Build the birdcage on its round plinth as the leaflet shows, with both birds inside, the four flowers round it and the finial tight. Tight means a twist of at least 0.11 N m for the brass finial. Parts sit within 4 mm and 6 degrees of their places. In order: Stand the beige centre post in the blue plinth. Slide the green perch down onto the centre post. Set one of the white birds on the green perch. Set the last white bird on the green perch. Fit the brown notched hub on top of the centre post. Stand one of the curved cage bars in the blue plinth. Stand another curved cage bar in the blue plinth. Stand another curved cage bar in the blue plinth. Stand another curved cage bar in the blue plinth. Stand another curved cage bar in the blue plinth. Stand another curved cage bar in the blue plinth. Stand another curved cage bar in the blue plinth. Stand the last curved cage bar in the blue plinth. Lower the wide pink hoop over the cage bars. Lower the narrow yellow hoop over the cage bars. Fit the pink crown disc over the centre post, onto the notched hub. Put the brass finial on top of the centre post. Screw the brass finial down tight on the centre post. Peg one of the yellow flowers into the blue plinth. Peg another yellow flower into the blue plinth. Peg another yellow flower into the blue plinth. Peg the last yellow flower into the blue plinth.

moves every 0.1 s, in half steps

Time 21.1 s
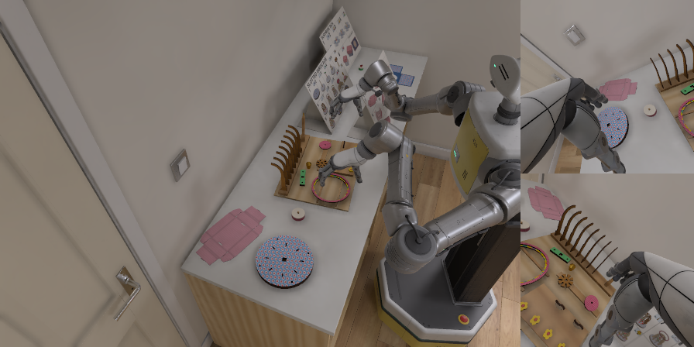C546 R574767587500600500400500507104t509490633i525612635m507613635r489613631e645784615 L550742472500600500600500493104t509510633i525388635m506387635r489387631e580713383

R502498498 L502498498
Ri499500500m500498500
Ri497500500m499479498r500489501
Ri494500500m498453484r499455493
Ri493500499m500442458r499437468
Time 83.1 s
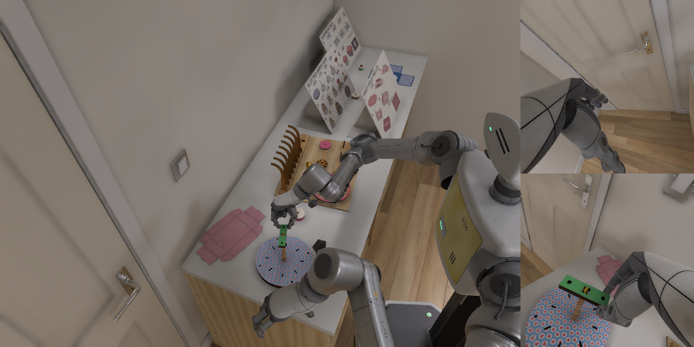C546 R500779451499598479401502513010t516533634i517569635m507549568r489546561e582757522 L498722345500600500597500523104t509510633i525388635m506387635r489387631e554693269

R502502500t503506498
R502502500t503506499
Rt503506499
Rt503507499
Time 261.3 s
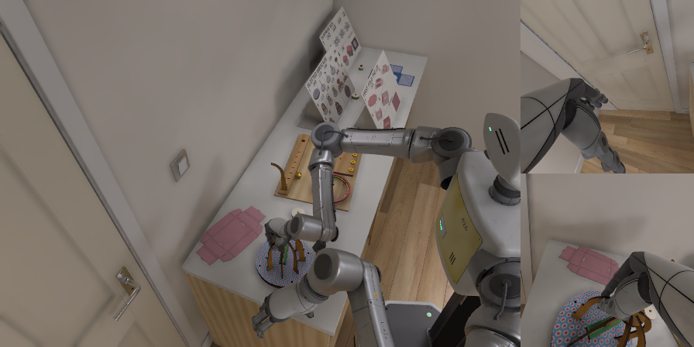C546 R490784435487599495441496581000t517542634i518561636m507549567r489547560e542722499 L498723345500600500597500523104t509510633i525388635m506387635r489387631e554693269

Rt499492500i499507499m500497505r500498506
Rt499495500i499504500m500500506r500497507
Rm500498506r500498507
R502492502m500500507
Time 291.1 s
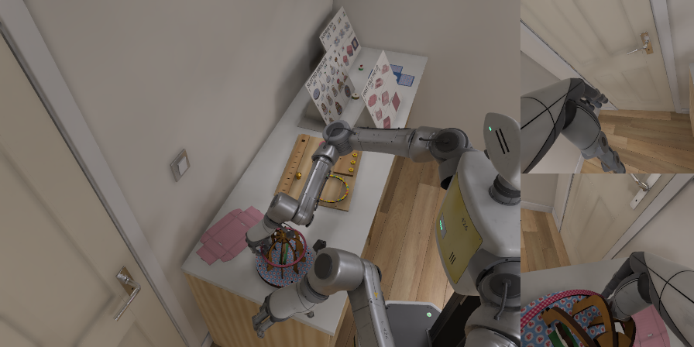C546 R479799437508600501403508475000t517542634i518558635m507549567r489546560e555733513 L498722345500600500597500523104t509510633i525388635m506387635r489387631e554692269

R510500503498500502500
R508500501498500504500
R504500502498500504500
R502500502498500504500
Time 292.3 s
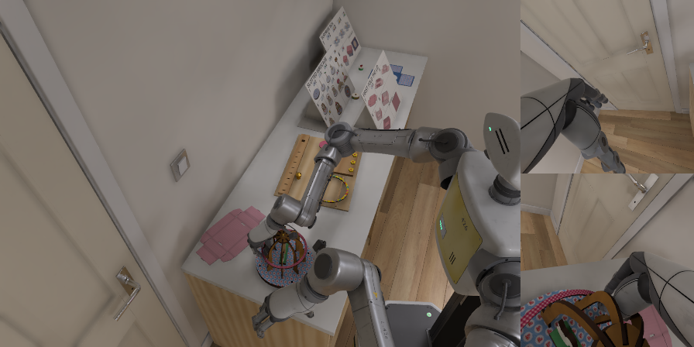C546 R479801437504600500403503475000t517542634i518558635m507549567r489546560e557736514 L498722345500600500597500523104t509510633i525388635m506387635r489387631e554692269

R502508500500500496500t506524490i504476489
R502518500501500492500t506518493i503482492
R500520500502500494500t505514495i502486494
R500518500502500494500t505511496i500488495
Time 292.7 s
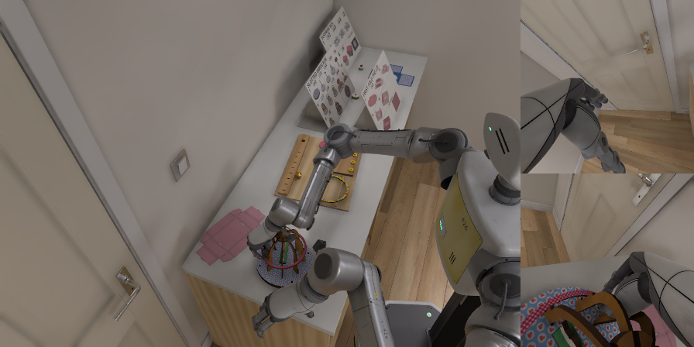C546 R479804437508600501403508475000t517542634i521559636m507549567r489546560e556736512 L498722345500600500597500523104t509510633i525388635m506387635r489387631e554692269

R502516502502500494500t505509498i498489496
R502516502502500494500t504508498i501491497
R502516500502500496500t504507498i501492498m500500501
R500514500502500496500t503507498i501493498m500499502r500500501
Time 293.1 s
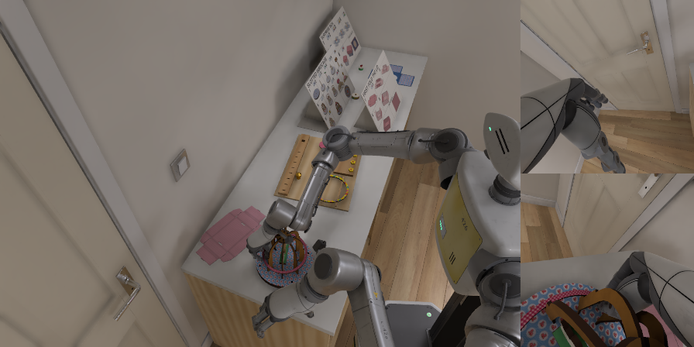C546 R479808437512599502404512475000t517541634i517560636m507549567r489546560e555737510 L498722345500600500597500523104t509510633i525388635m506387635r489387631e554692269

Rt503506498i501493498r500500502
R502500502t503505499i501494498m500499502r500499502
Rt503505499m500500502r500499502
Rt503505499m500500502r500499502
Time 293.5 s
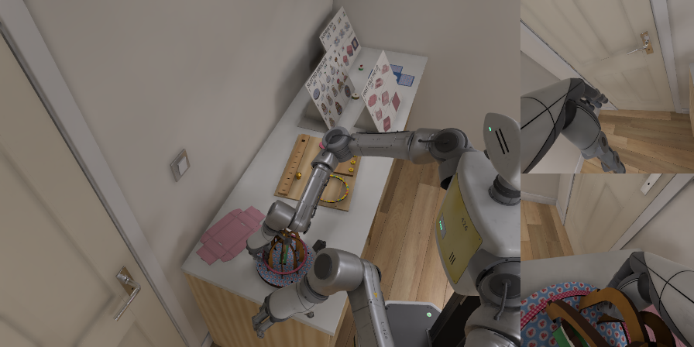C546 R479810437513599502404514475000t517540635i517559636m507548570r489545562e554737509 L498722345500600500597500523104t509510633i525388635m506387635r489387631e554692269

Rt503506498i501495498m500500502
Rt503506498
Rt502504499i501497499
R502498500t500501500i500499500m500500499
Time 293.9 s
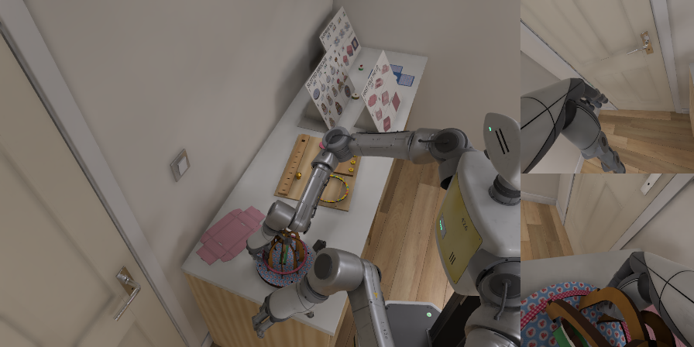C546 R479810437513599502404514475000t517540634i518560636m507548572r489545564e554737509 L498722345500600500597500523104t509510633i525388635m506387635r489387631e554692269

Rt500499500i499500500
Rt500499500
Rt500499500i500501500
Rt500499500
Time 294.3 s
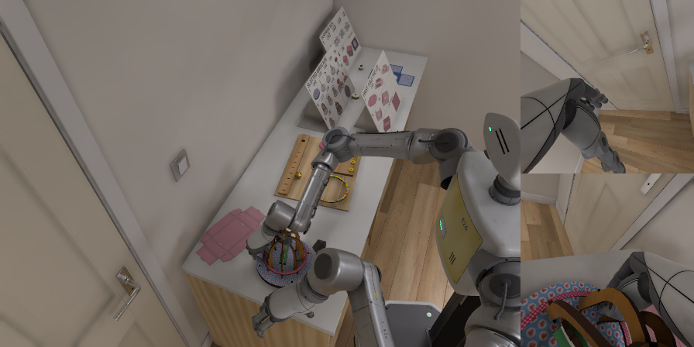C546 R479810437513599502404514475000t516538635i517561636m507548571r489545564e554737509 L498722345500600500597500523104t509510633i525388635m506387635r489387631e554692269

Rt500497500i500504500
Rt499495500i499507500m500500502r500499502
Rt499497500i499505500m500498504r500499505
Rm500499505r500499506
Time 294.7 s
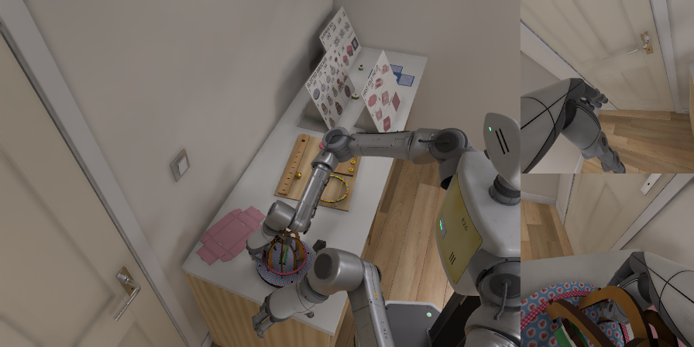C546 R479810437513599502404514475006t516535635i517565636m507548572r489544565e554737509 L498722345500600500597500523104t509510633i525388635m506387635r489387631e554692269

Rm500499504
Rm500499503r500500503
Rm500500502
R502492502m500500502
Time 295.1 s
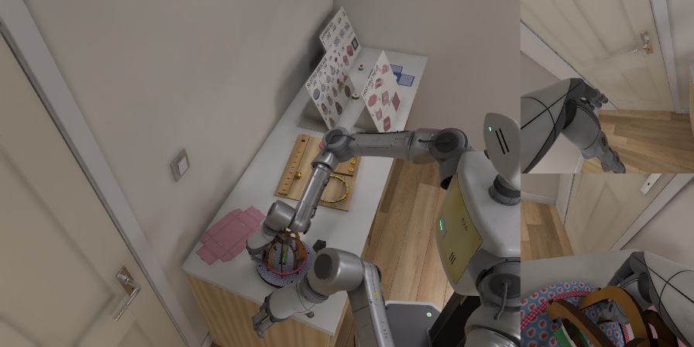C546 R479810437513599502404514475006t516534635i517567636m507546578r489544571e554737509 L498722345500600500597500523104t509510633i525388635m506387635r489387631e554692269

R502486502m500501502
R502480500
R500476498m500501501
R486470497
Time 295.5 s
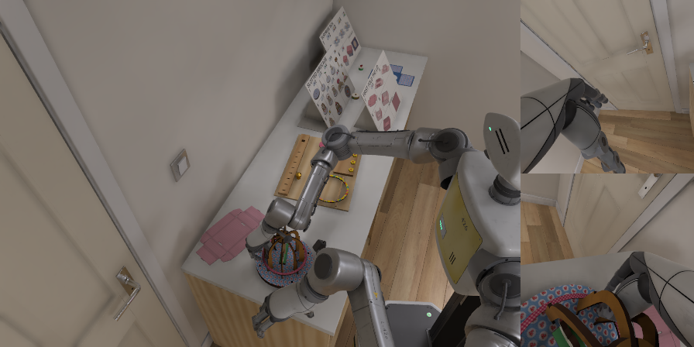C546 R479806437513599502404513475006t516534635i517567636m507547580r489544571e554735510 L498722345500600500597500523104t509510633i525388635m506387635r489387631e554692269

R471466492e474474480
R455466488
R449466490
R470474506
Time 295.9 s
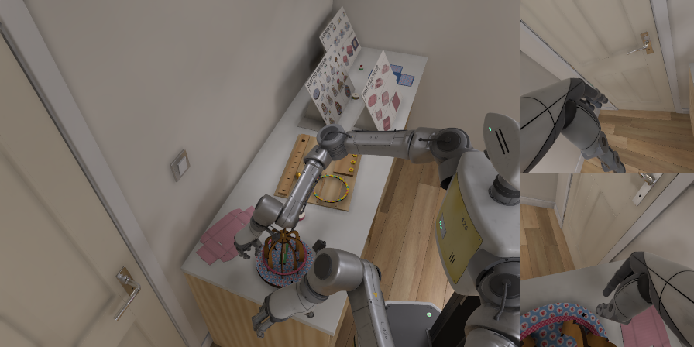C546 R469798435514599502404514475007t516534635i516567636m507547580r489544571e548730505 L498723345500600500597500523104t509510633i525388635m506387635r489387631e554692269

R500484530500496502500
R519494561500488502500
R525504584498480502500
R526510600498474504500t500498499i500502499e546478568
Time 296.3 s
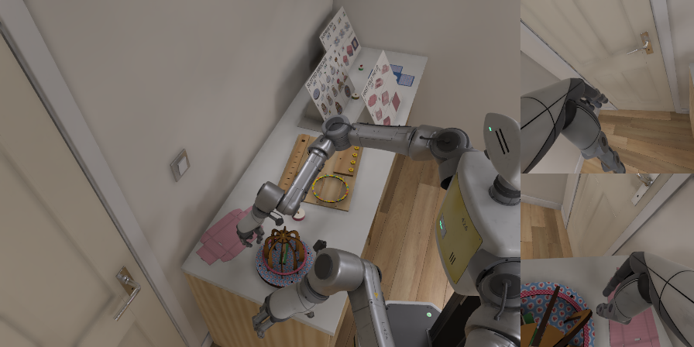C546 R472798449512599503407512465007t516534635i516567636m507547580r489544571e553727514 L498722345500600500597500523104t509510633i525388635m506387635r489387631e554692269

R531512606498472504500e548470568
R537512603498472502500t500498500i500502500
R544514601498472502500
R556514596498472502500
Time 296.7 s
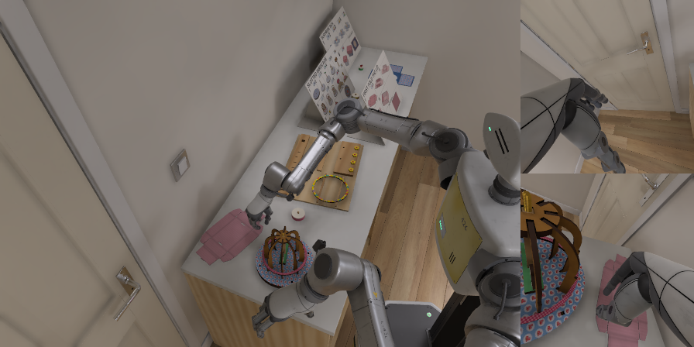C546 R479801469508600505415510447010t515532634i517569636m507547580r489544571e565721529 L498722345500600500597500523104t509510633i525388635m506387635r489387631e554693269

R567512589496472502500
R581514578496472502500
R588512569498472502500
R593512561498470502500
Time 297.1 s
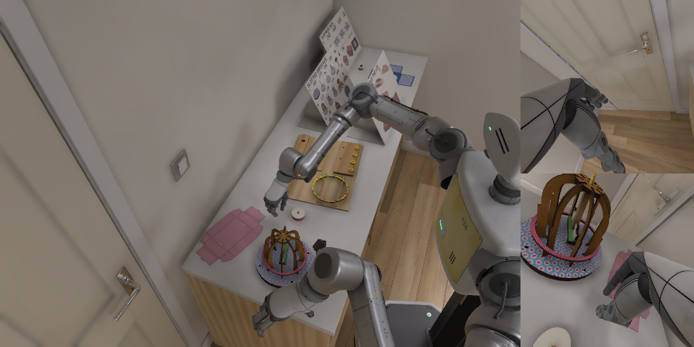C546 R498804489503600505430506428010t515532635i517569636m507547580r489544571e580714541 L498722345500600500597500523104t509510633i525388635m506387635r489387631e554693269

R599512554496470500500
R602512546496472500500
R606512541496472500500e556470525
R608512539496472500500
